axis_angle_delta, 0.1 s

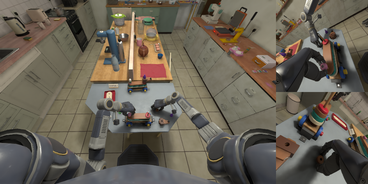R 460 -174 15, 0 1 -100, 6 100 1, 39, tips 15 21 124, 24 75 125, 6 75 125, -10 40 65, -22 39 59. L 366 63 147, 0 0 -100, -37 93 0, 19, tips 15 -30 124, 24 -64 125, 7 -64 125, -10 -43 56, -22 -42 51. Base. Head 0 54. Camera 106 -1 794, 58 0 -82, 0 -100 0

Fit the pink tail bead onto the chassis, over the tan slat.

right position: 0.0 0.0 0.0; gripper: 4.1; thumb: 0.0 -0.2 0.0; index: 0.0 0.0 0.0; middle: 0.1 0.0 0.0; ring: 0.0 0.0 0.0; little: 0.1 0.0 0.1
left position: 0.0 0.0 -1.6; rotation: 0.41 -0.80 -0.45 0.1; gripper: 0.4; thumb: 0.1 -1.4 -0.4; index: -0.1 0.6 -0.1; middle: 0.0 0.8 -0.3; ring: 0.0 0.0 0.0; little: 0.0 0.0 0.0
base: 0.0 0.0 0.0
head: -0.1 -0.1
